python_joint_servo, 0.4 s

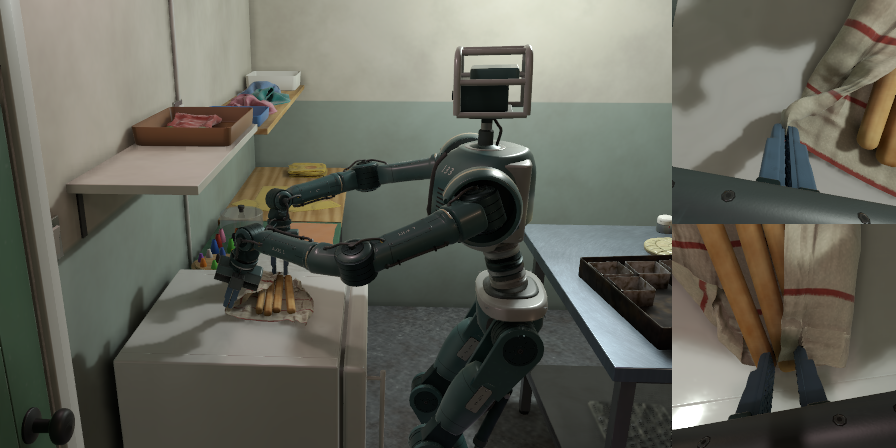R joints 78 13 -85 55 -93 80 125, 581 -63 37, -2 16 -99, 99 11 0, 21. L joints 70 26 -68 60 65 -68 -51, 664 178 45, 36 -16 -92, -93 -16 -33, 2. Torso joints 407. Base. Camera 203 1672 773, 12 -94 -32, -99 -12 0
right.servo_j([1.363, 0.231, -1.482, 0.965, -1.629, 1.400, 2.173])
right.gripper.move(0.021)
left.servo_j([1.213, 0.451, -1.192, 1.046, 1.139, -1.190, -0.895])
left.gripper.move(0.002)
torso.move(0.407)
base.move(0.000, 0.000, 0.000)

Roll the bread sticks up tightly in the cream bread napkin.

right.servo_j([1.362, 0.238, -1.483, 0.980, -1.630, 1.399, 2.181])
right.gripper.move(0.015)
left.gripper.move(0.004)
